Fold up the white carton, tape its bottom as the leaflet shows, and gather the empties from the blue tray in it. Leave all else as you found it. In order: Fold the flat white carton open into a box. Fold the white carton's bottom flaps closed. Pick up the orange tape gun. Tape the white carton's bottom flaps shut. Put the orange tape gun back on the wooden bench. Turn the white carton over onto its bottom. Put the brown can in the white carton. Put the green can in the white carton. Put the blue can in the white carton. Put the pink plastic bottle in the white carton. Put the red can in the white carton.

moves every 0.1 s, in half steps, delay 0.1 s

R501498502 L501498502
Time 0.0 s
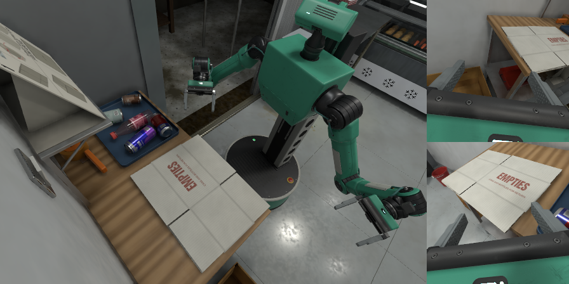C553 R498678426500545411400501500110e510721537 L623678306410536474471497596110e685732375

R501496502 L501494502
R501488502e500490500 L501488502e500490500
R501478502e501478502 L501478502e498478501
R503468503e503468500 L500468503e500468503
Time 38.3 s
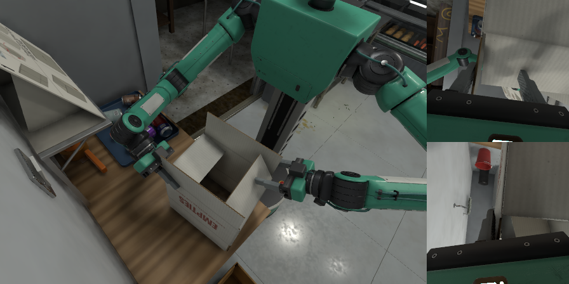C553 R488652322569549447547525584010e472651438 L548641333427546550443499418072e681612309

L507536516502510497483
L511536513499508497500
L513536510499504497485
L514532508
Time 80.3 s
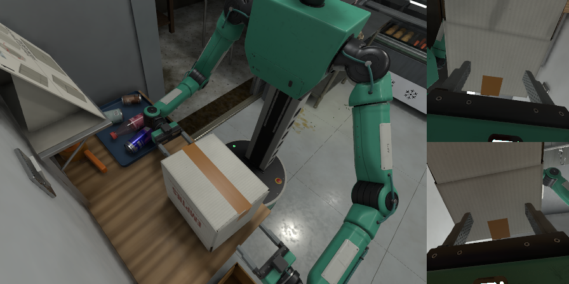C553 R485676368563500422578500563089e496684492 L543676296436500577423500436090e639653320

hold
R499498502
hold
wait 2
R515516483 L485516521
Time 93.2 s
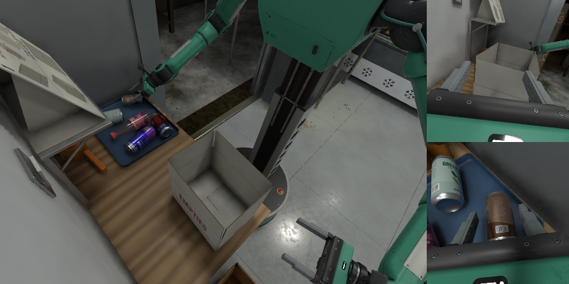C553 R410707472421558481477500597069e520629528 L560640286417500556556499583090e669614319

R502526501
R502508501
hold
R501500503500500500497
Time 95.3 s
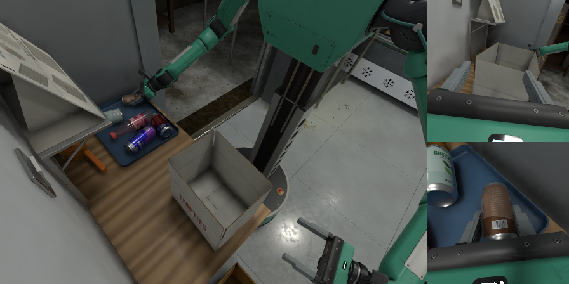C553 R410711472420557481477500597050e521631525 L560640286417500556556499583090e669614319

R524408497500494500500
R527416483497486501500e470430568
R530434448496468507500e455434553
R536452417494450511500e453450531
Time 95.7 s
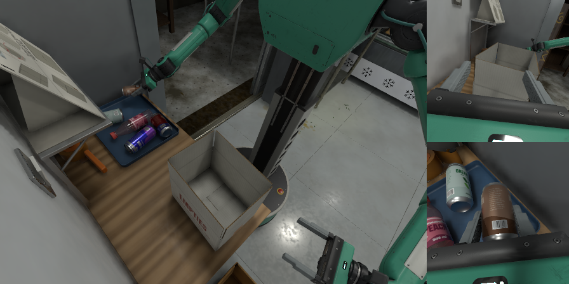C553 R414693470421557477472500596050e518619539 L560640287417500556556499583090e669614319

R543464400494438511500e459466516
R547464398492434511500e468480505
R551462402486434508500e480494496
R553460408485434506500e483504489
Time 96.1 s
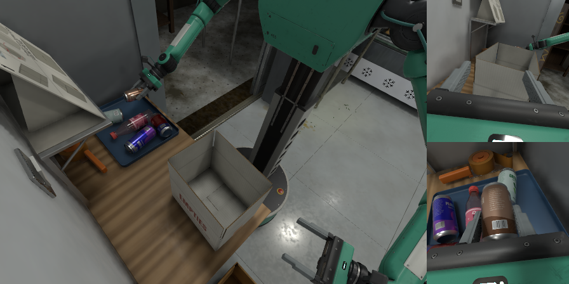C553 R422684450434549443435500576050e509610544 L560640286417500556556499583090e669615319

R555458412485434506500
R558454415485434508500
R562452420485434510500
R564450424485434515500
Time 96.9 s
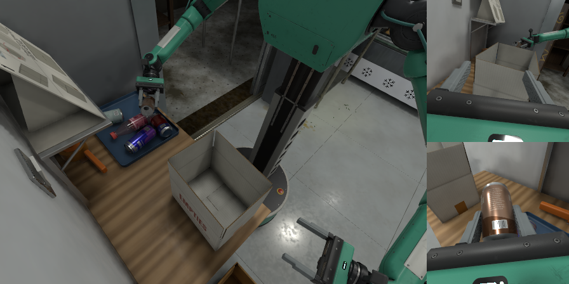C553 R450664411512527404402487484050e495615532 L560640286417500556556499583090e669614319

R567458441482444533500
R565460447481444535500
R564460449480446537500
R564462450478448536500
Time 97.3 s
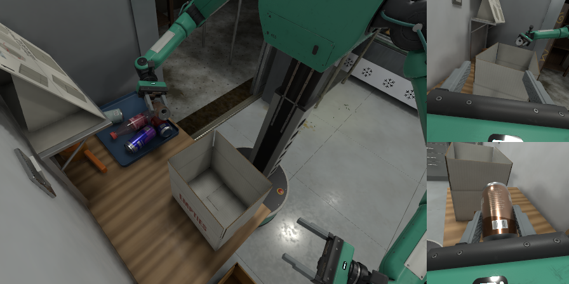C553 R463656399541522412420463453050e489619523 L560640286417500556556499583090e669614319

R564464453478446536500
R562466457478446536500
R559466459478448536500
R559466459477448533500
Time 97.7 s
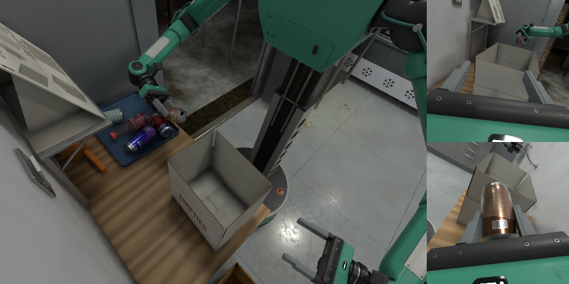C553 R476648388568524430457436436050e482622509 L560640286417500556556499583090e669614319

R556468460477448533500e459500416
R553470461479448534500e461494413
R552470462478448536500
R552470462476446535500
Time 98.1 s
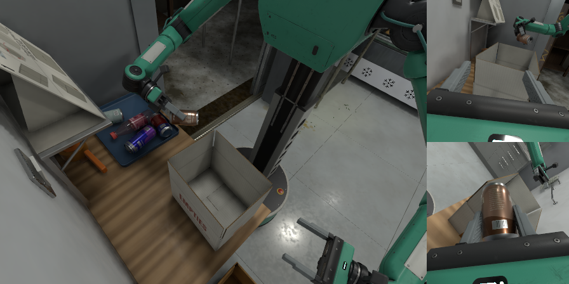C553 R489642378583534456501420440050e473623491 L560640286417500556556499583090e669614319

R552474462476446535500e467482402
R551478462479448534500e468474400
R548482462481448535500
R548484462481448535500
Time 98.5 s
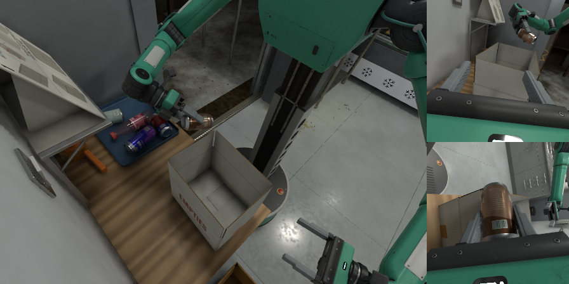C553 R502636368583554486548419467050e466618465 L560640286417500556556499583090e669614319

R544490465484446534500
R542494466485444535500
R539498466485446535500e490452397
R538500468488446534500e484434400
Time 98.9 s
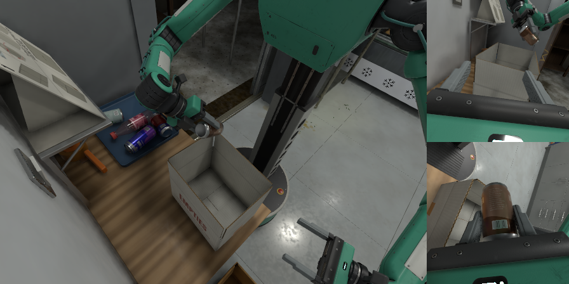C553 R510634361569572507572431497050e465613448 L560640286417500556556499583090e669614319

R533502473492446536500e484414396
R530504473495444538500e495408392
R529510472498444538500e510404389
R529516472500444538500e524404390
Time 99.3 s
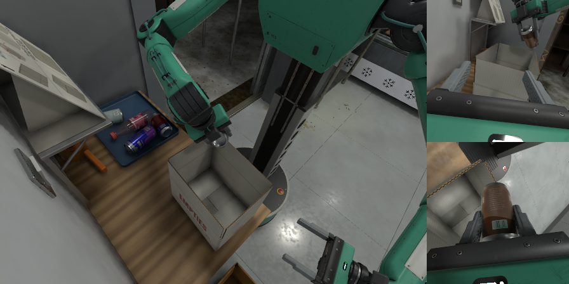C553 R518635353540588525582453534050e462596426 L560640286417500556556499583090e669614319

R520532479500458530500e531438419
R513552489498472520500
R504582497498486508500
R501610503499496502500
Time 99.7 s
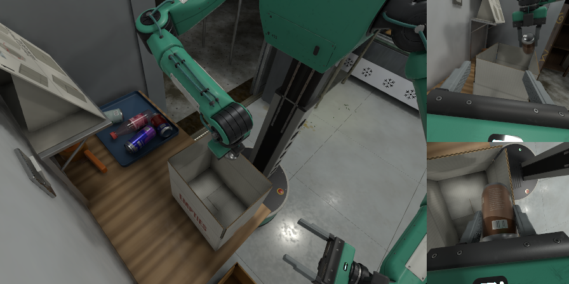C553 R523643348509594534575471560050e468584409 L560640286417500556556499583090e669614319

R500622504
R502622501e535550499
R502620501e541556500
R502618501e546562503
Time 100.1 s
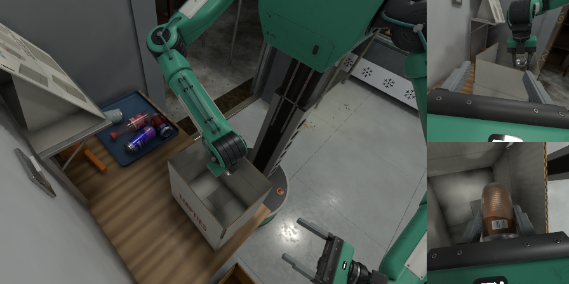C553 R523672348508594534574472561050e477598409 L560640286417500556556499583090e669614319

R503620504e552558501
R501618503e557550495
R506600497e562540486
R512578486e564530478 L501498503
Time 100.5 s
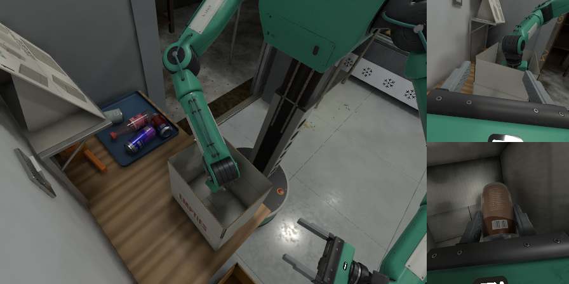C553 R523695348508594534574472561050e486607409 L560640286417500556556499583090e669614319

R518554480e564520474
R518540480
R511524488
R503506499497500501513
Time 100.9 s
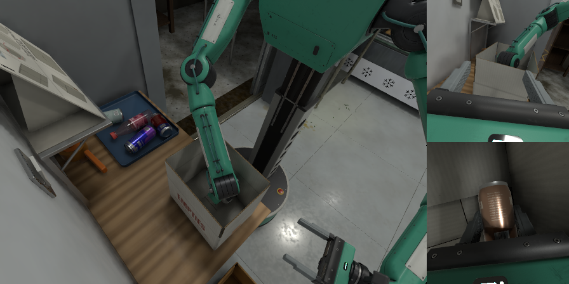C553 R527709344508594534574472561051e499612404 L560640286417500556556499583090e669614319

hold
hold
hold
R502498501
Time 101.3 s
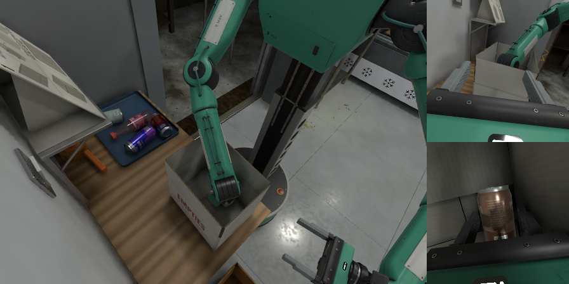C553 R527710343507594533574472561064e500613404 L560640286417500556556499583090e669614319

hold
hold
hold
hold
hold
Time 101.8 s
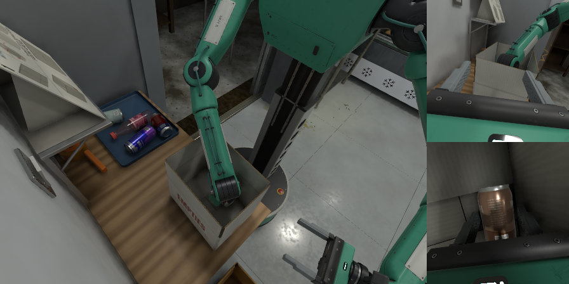C553 R527710343507594533574472561064e500613403 L560640286417500556556499583090e669614319

R501442503
R501386503
R498362504e425446504
R499366506e437444498
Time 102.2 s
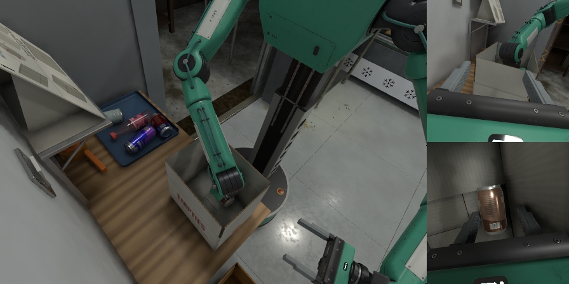C553 R527691343507594533574473562064e488606405 L560640286417500556556499583090e669614319

R500362504e447444496
R500364504e457446495
R501364503
R500368504
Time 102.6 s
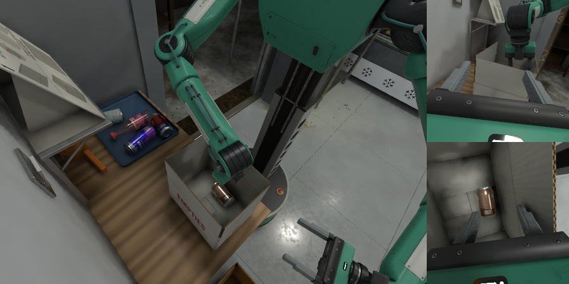C553 R527666343507594533574473562064e479597405 L560640286417500556556499583090e669614319

R495382504499500493500
R489406503494498481503
R475432500484498462500
R463452500478498445500
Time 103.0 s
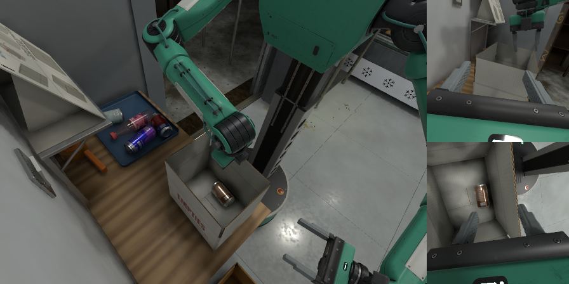C553 R525643343517594529570468564067e472588407 L560640286417500556556499583090e669614319

R456470506471498441500e450532591
R451478505464498444503e459538596
R447486510457498449500e470544597
R442492514451498453500
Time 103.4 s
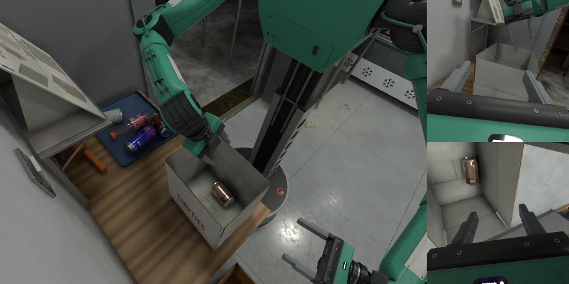C553 R515637343554584507553459574070e461594426 L560640286417500556556499583090e669614319

R437500520447498464500
R431506526442500473504
R426512535440502481500
R422518542437504491500
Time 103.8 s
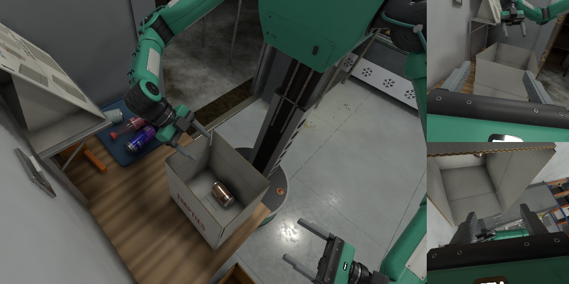C553 R500637347573564477545481587074e458605450 L560640286417500556556499583090e669614319

R420524547436506501500
R418528553437506511504
R417538560443506526500
R419548565449506536500e522510601
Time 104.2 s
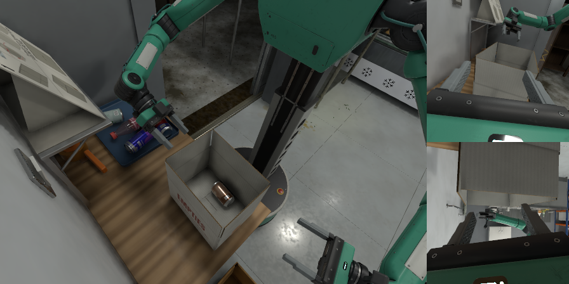C553 R479644360567549444548530583078e463614482 L560640286417500556556499583090e669614319

R418552567455506546500e522500594
R416554566462504552504e524498581
R415556568469502556500e522494572
R416554566476502560500
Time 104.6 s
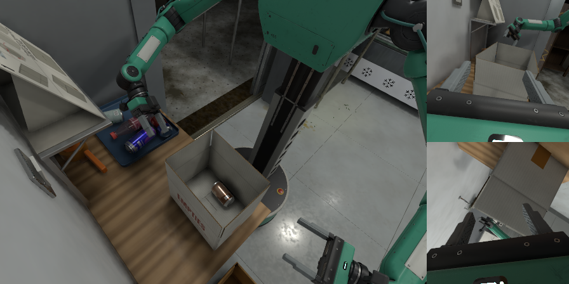C553 R463655373548551429534564569082e467614497 L560640286417500556556499583090e669614319

R416554566485500565500
R420554563491500566500
R417554564498500567500
R418550562503500565500
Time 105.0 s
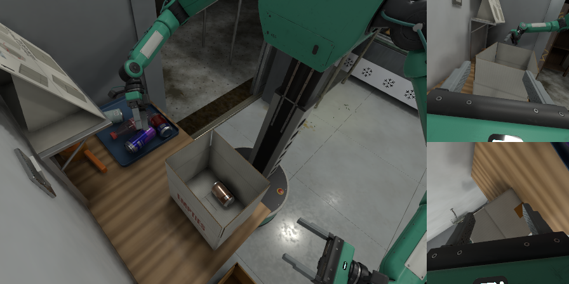C553 R442669389517562423493578562082e471610512 L560640286417500556556499583090e669614319

R416552561508500566500
R416550561508500566500
R418542567508502564500
R421534573509504562500
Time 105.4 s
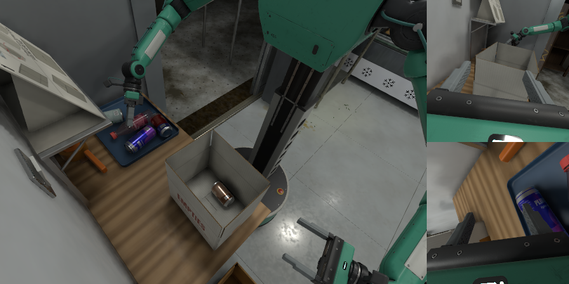C553 R424679403484567428458562567082e473607519 L560640286417500556556499583090e669614319

R426528578511506559500
R428526577516508550500
R434528580534514530500
R437528586552520510500e521534486
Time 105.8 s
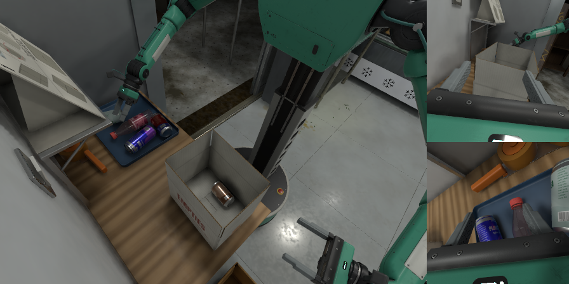C553 R410685418459566436443537574082e478609523 L560640286417500556556499583090e669614319

R439528587562526500500
R445524584559526496500
R467512553538516498500
R489502521
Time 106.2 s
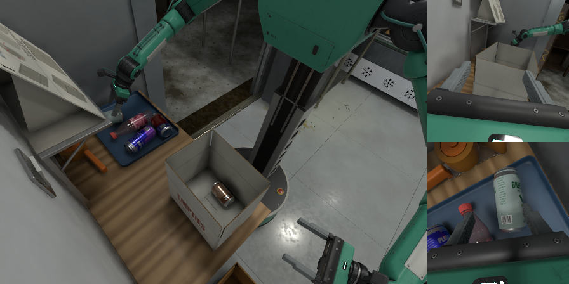C553 R398691435452584475456502590082e478613519 L560640286417500556556499583090e669614319

hold
R504496502500502500500
hold
hold
